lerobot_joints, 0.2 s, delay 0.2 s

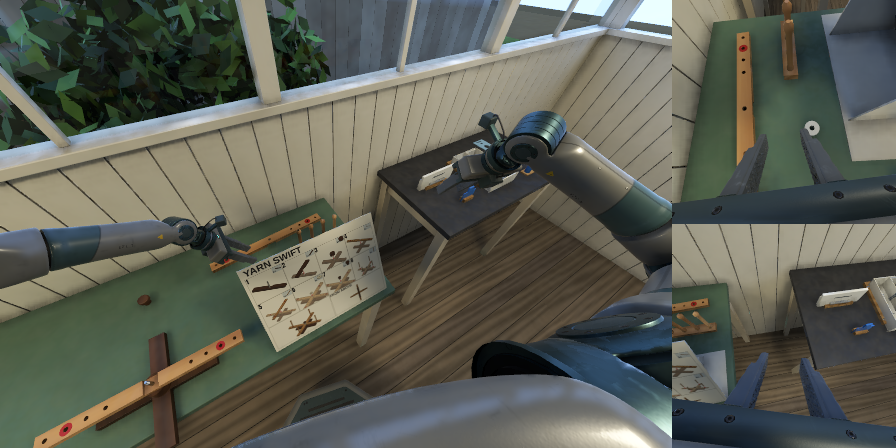R joints 15 70 -3 128 -119 90 41, 533 -480 359, 49 -5 -87, -9 -100 0, 50. L joints 79 37 -118 85 -77 28 -34, 658 147 97, 16 -47 -87, -95 -31 0, 51. Torso joints 885. Base. Head -16 50. Camera 130 -26 806, 62 -18 -76, -27 -96 0
{"right_j1.pos": 15.1, "right_j2.pos": 70.2, "right_j3.pos": -3.0, "right_j4.pos": 128.4, "right_j5.pos": -118.6, "right_j6.pos": 89.8, "right_j7.pos": 41.1, "right_grip.pos": 39, "left_j1.pos": 79.0, "left_j2.pos": 36.7, "left_j3.pos": -117.6, "left_j4.pos": 84.9, "left_j5.pos": -77.1, "left_j6.pos": 28.0, "left_j7.pos": -34.5, "left_grip.pos": 39, "t1.pos": 884.7, "forward.pos": 0.0, "left.pos": 0.0, "turn_left.pos": 0.0, "pan.pos": -15.9, "tilt.pos": 49.5}

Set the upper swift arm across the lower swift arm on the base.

{"right_j1.pos": 15.5, "right_j2.pos": 70.1, "right_j3.pos": -3.4, "right_j4.pos": 128.7, "right_j5.pos": -118.7, "right_j6.pos": 90.1, "right_j7.pos": 41.3, "right_grip.pos": 39, "left_j1.pos": 78.9, "left_j2.pos": 36.9, "left_j3.pos": -117.5, "left_j4.pos": 85.0, "left_j5.pos": -76.9, "left_j6.pos": 28.0, "left_j7.pos": -34.8, "left_grip.pos": 39, "t1.pos": 884.7, "forward.pos": 8.3, "left.pos": -58.0, "turn_left.pos": 0.2, "pan.pos": -15.9, "tilt.pos": 49.5}
